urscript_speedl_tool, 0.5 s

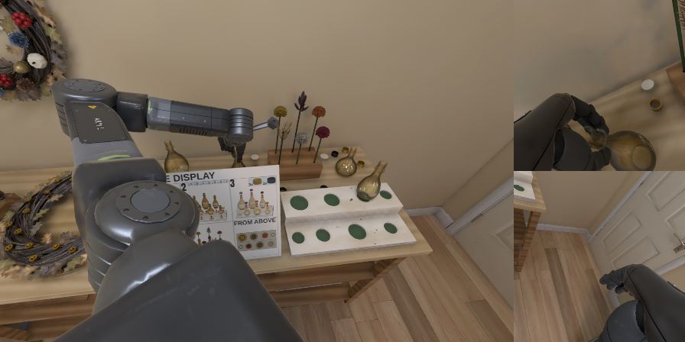R 514 396 -241, 0 100 0, 66 0 75, 96, tips 15 -12 123, 21 106 124, 4 106 125, -13 107 122, -28 104 102. L -66 496 553, 0 100 0, 36 0 -93, 14, tips 14 -33 123, 24 -62 124, 6 -63 125, -10 -41 57, -22 -41 51. Base. Head 53 46. Camera 1481, 0 72 70, 100 0 0

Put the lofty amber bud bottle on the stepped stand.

speedl(in_tool([0.000, 0.000, 0.000, 0.00, 0.00, 0.00]), a=5) # right
rq_move(0) # right
set_thumb([0.000, 0.000, 0.000]) # right
set_index([0.000, 0.000, 0.000]) # right
set_middle([0.000, 0.000, 0.000]) # right
set_ring([0.000, 0.000, 0.000]) # right
set_little([0.000, 0.000, 0.000]) # right
speedl(in_tool([0.044, 0.032, -0.063, 0.00, 0.01, 0.37]), a=5) # left
rq_move(254) # left
set_thumb([0.003, -0.018, -0.010]) # left
set_index([-0.001, 0.008, -0.004]) # left
set_middle([-0.001, 0.007, -0.005]) # left
set_ring([0.001, -0.004, -0.002]) # left
set_little([0.000, 0.000, 0.000]) # left
set_base([0.000, 0.000, 0.000])
set_head([0.00, 0.00])
